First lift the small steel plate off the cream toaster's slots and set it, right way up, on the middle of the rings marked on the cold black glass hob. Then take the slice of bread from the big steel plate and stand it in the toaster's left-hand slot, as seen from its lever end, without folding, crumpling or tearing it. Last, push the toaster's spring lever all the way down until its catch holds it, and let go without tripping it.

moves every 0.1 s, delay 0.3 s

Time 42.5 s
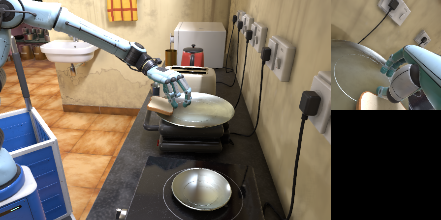C526 R513597471534591474572458445035t518530648i528582649m507582649r488547579l475547571e375516464

R460482509491507491500
R451490510490508489500
R447497511489509488500
R445500512488509488500
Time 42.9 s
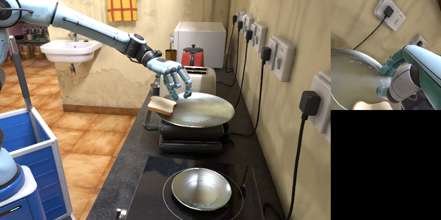C526 R510589472536588471569453445035t518530648i528582649m507582649r488547579l475547571e369514464

R446502511489509489500
R448504510490508490500
R456505507493505493500
R466508505496503496500
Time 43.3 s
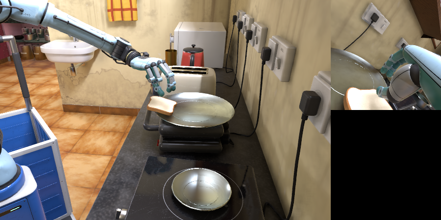C526 R491587475545578456556437446035t518529648i528582649m507582649r488547579l475547571e362513465

R479506502
R489505501
hold
hold
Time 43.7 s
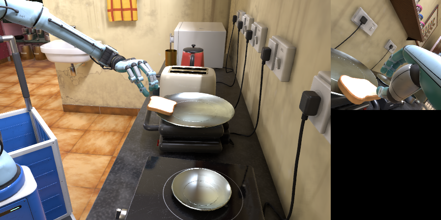C526 R480588476548572450549431447035t518529648i528582649m507582649r488547579l475547571e358512466

hold
hold
hold
hold
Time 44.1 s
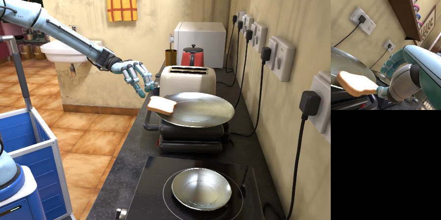C526 R479589476547572449549431447035t518529648i528582649m507582649r488547579l475547571e358512466

hold
hold
hold
hold
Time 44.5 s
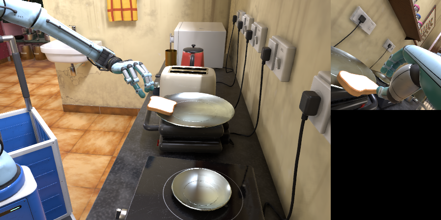C526 R479589476547572449549431447035t518529648i528582649m507582649r488547579l475547571e358512466

hold
hold
hold
hold
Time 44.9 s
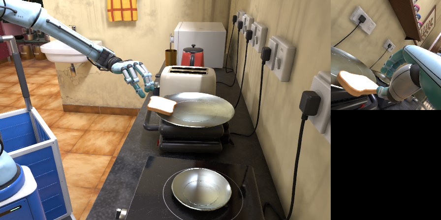C526 R479589476547572449549431447035t518529648i528582649m507582649r488547579l475547571e358512466

hold
hold
hold
hold
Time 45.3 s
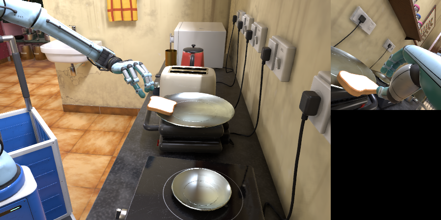C526 R479589476547572449549431447035t518529648i528582649m507582649r488547579l475547571e358512466

hold
hold
hold
hold
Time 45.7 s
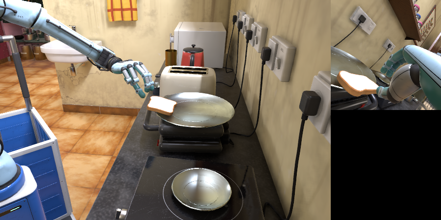C526 R479589476547572449549431447035t518529648i528582649m507582649r488547579l475547571e358512466

hold
hold
hold
hold
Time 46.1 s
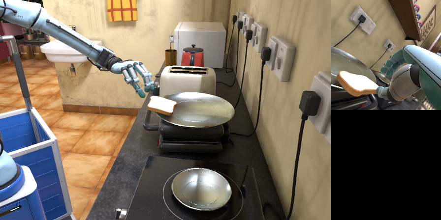C526 R479589476547572449549431447035t518529648i528582649m507582649r488547579l475547571e358512466

hold
hold
hold
hold
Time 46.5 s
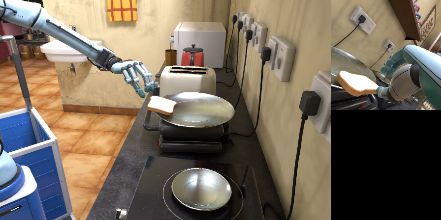C526 R479589476547572449549431447035t518529648i528582649m507582649r488547579l475547571e358512466

hold
hold
hold
hold
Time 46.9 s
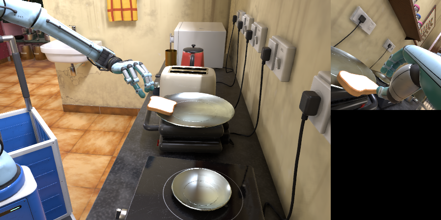C526 R479589476547572449549431447035t518529648i528582649m507582649r488547579l475547571e358512466

hold
hold
hold
hold
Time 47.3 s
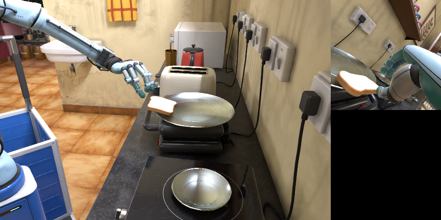C526 R479589476547572449549431447035t518529648i528582649m507582649r488547579l475547571e358512466

hold
hold
hold
hold
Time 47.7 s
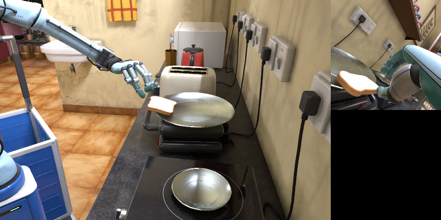C526 R479589476547572449549431447035t518529648i528582649m507582649r488547579l475547571e358512466

hold
hold
hold
hold
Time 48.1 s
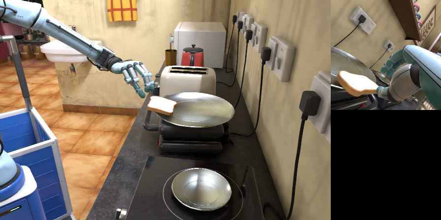C526 R479589476547572449549431447035t518529648i528582649m507582649r488547579l475547571e358512466

hold
R499508505495500496500
R499517509492499493500
R500526510490498491500
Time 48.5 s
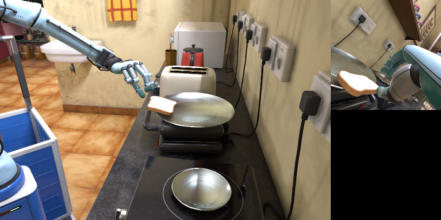C526 R479589476547572449549431447035t518529648i528582649m507582649r488547579l475547571e358512466

R502530508491498491500
R507528504493498493500e527511520
R511522500495499496500e526509516
R515514497
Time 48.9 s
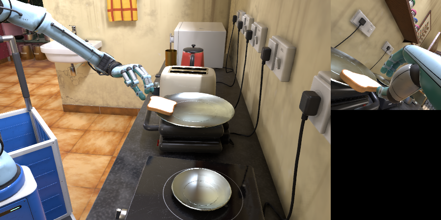C526 R479595479553563444544423454035t518529648i528582649m507582649r488547579l475547571e363515471

R517507497
R516501497
R514498497
R509497498500500499500
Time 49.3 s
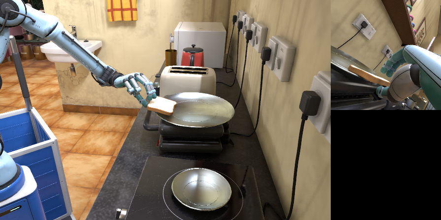C526 R483600478556559442541419458035t518529648i528582649m507582649r488547579l475547571e370517475

R505498499
hold
R501499500
hold
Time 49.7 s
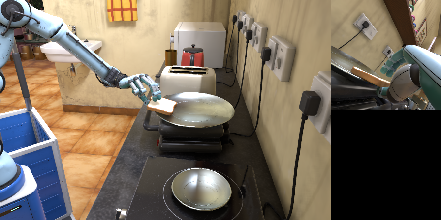C526 R487600478556559442541419458035t518529648i528582649m507582649r488547579l475547571e372518476

hold
hold
R499501501t500504500i500496500m500497500
Rt500508500i500492500m500494500
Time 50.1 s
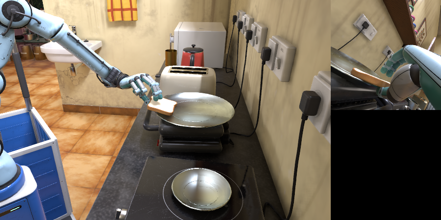C526 R487600478556559442541419458035t518529648i528582649m507582649r488547579l475547571e372518476

R498502502t500511500i500489500m500491501
R498502502t500505500i500494500m500490501
R498503502t500505500i500494500m500495500
R498503502t500501499i500498499m500499499
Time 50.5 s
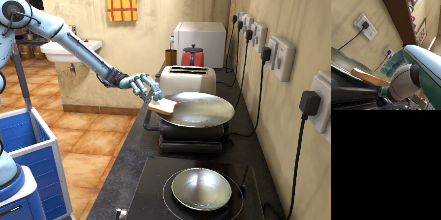C526 R487600478556559442541419458025t518534648i528577650m507578649r488547579l475547571e372518476

R498503502t500506498i499496499m500498498r500500499l500500499
R498502502t501509497i499495498m500496498r500500496l500500497
Rt501511497i499495499m500494498l501500497
Rr500500496l501500497
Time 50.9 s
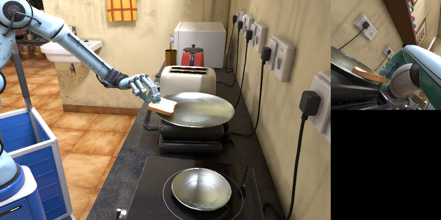C526 R486601479556559442541419458013t518540648i528570649m507572649r488547579l475547571e373518476

Rr500500496l501501497
hold
Rt500503499r500500497l500500497
Rt500502500m500499500r500501497l500500497
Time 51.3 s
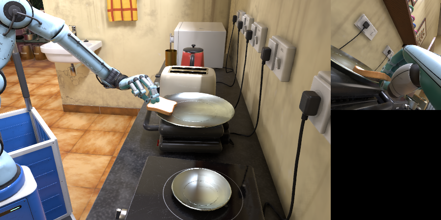C526 R486601479556559442541419458002t519548646i528567648m507568647r489547575l475547568e373519477

Rt500501500r500501497
Rt500500501i500499500r499501497l500501497
Rr499501498
Rt500499500m500500501r499502500l500501500
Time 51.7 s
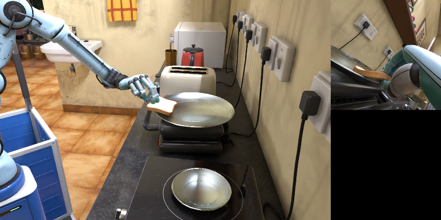C526 R486601479556559442541419458002t519547646i527567648m507568648r489548571l475547564e373519477

hold
Rm500499500r500501502l500500502
Rr500500502l501499502
Rt500501500r500499502l501499502
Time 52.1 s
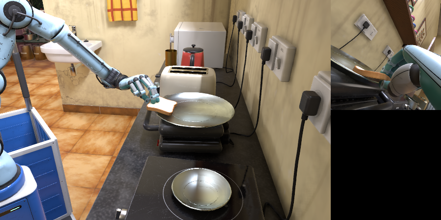C526 R486601479556559442541419458004t518546647i528567649m507568649r488549569l474549562e373519477

Rr500499502
Rl500500501
Rr500500501l500500501
Rr500500501
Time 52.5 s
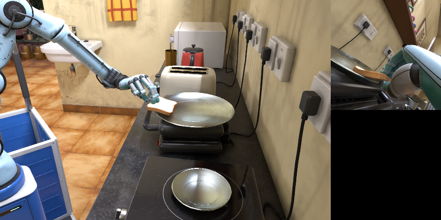C526 R486601479556559442541419458004t518545647i528566649m507568648r488549571l475548565e373518477

hold
Rl501500501
hold
hold
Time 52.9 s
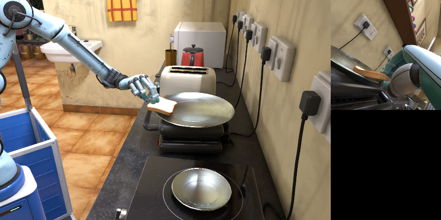C526 R486601479556559442541419458004t518545647i528566649m507568648r488549573l474548566e373519477

hold
hold
hold
hold
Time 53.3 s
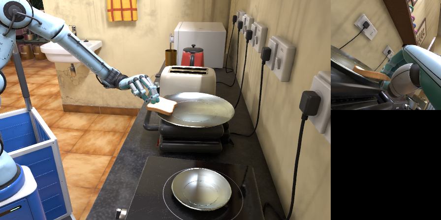C526 R486601479556559442541419458004t518545647i528566649m507568648r488549573l475548566e373519477

hold
hold
hold
hold
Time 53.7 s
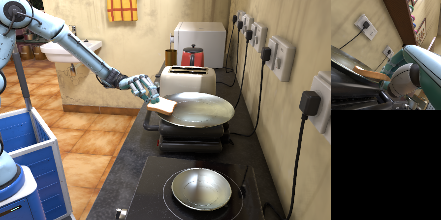C526 R486601479556559442541419458004t518545647i528566649m507568648r488549573l475548566e373519477

hold
hold
hold
hold
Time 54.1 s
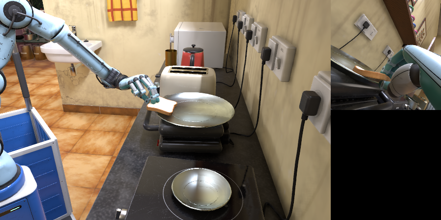C526 R486601479556559442541419458004t518545647i528566649m507568648r488549573l475548566e373519477

R501494500501500499500
R502488499502500498500
R504481498503499498500
R505478498503498499500
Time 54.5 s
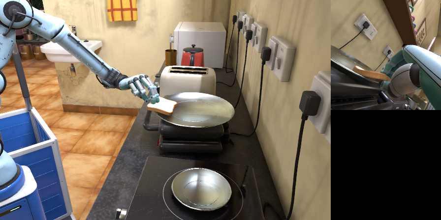C526 R486601479556559442541419458004t518545647i528566649m507568648r488549573l475548566e373518477

R507474497504497500500
R510470497505495501500
R514466496506492503500
R517462495507488505500
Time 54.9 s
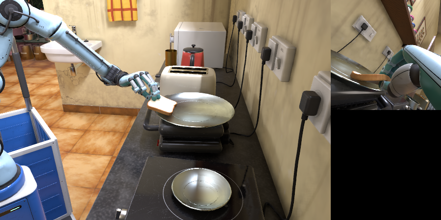C526 R487596479558559444540420456004t518545647i528566649m507567648r488549573l475548566e369516474

R520458496506484507500
R521456500505480508500
R521457509503476508500
R519462517500473509500
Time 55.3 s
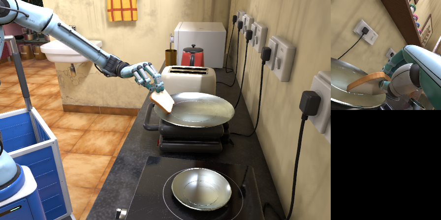C526 R493584478560566455549425455004t518545647i528566649m507567648r488549573l475548566e362512466

R516469525497470509500
R513476530495469508500
R511482532494469507500
R509484533493469505500
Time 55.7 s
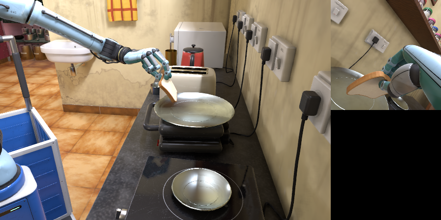C526 R499574481563572470564430467004t518545647i528566649m507567648r488549573l475548566e353509459

R509486532492468504500
R509487533491468503500
R509488532490469503500
R509488532489469504500
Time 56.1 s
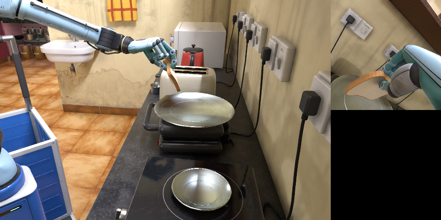C526 R503567493565575487576435498004t518545647i528566649m507567648r488549573l475548566e349508455

R509488531488470505500
R509489532487471507500
R509489532486472507500
R510488534485473507500
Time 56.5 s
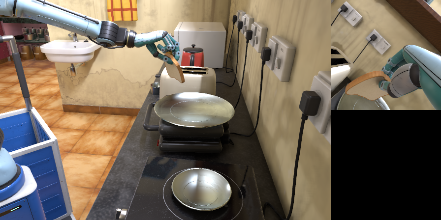C526 R505564503565576498574438527004t518545647i528566649m507567648r488549573l475548566e350508454

R511485536483473506500
R512484538481474506500
R513487540479476506500
R513490542478478506500
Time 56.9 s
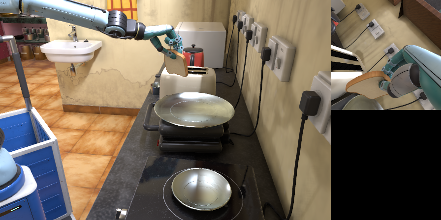C526 R508561513559581503565450557004t518545647i528566649m507567648r488549573l475548566e357510456

R515494544477479506500
R517497547477479506500
R520501549479479505500
R522506551481479504500
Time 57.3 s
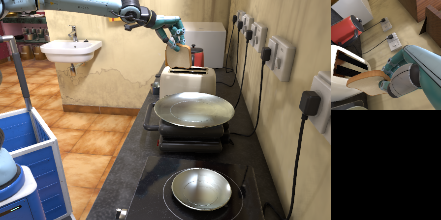C526 R512557527553585498548473584004t518545647i528566649m507567648r488549573l475548566e369513462

R523510550485483503500
R522513549489487502500
R519513542494492501500
R515510534
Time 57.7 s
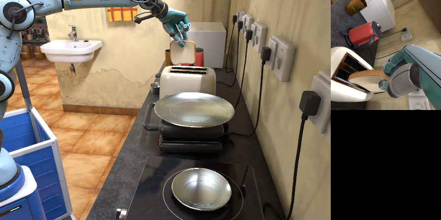C526 R518558542550586490528495596004t518545647i528566649m507567648r488549573l475548566e387523473

R510506521
hold
hold
hold
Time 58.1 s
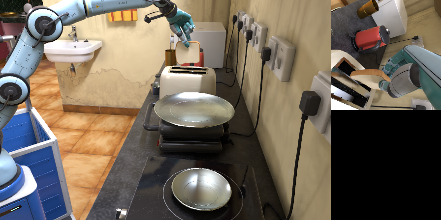C526 R523561553550586488522500598004t518545647i528566649m507567648r488549573l475548566e397532481

hold
hold
R500500500
hold
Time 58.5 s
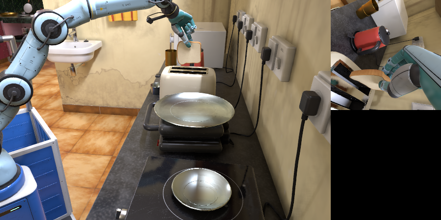C526 R524562555550586489522500598004t518545647i528566649m507567648r488549573l475548566e398532482

hold
hold
hold
hold
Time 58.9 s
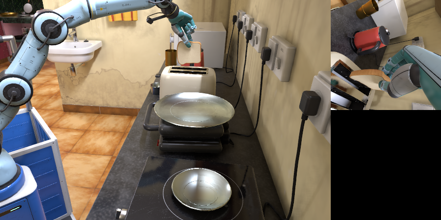C526 R524562555550586489522500598004t518545647i528566649m507567648r488549573l475548566e398532482

hold
hold
hold
hold
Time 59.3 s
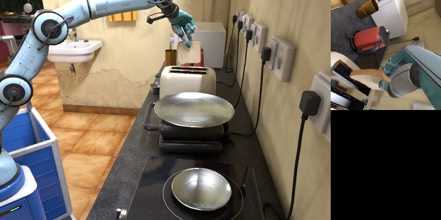C526 R524562555550586489522500598004t518545647i528566649m507567648r488549573l475548566e398532482

hold
hold
hold
hold
